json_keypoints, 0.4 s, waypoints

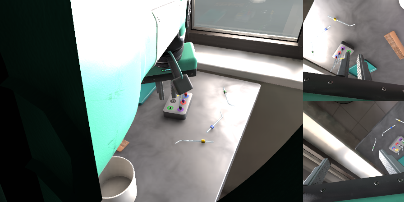R 577 44 381, 0 0 -100, 0 100 0, 110. L 593 420 173, 30 -12 -95, 29 96 -4, 17. Camera 208 569 479, 76 -22 -62, -35 -93 -10
{"right": {"points": [576.7, 44.5, 501.2, 576.5, -20.7, 381.3, 576.6, 109.3, 381.1]}, "left": {"points": [557.3, 434.6, 287.0, 598.0, 437.1, 172.7, 587.4, 402.0, 174.0]}}

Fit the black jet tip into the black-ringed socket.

{"right": {"points": [576.8, 44.4, 501.1, 576.6, -20.7, 381.1, 576.7, 109.3, 381.1]}, "left": {"points": [597.1, 392.0, 235.7, 660.5, 384.9, 132.4, 644.7, 351.8, 131.5]}}
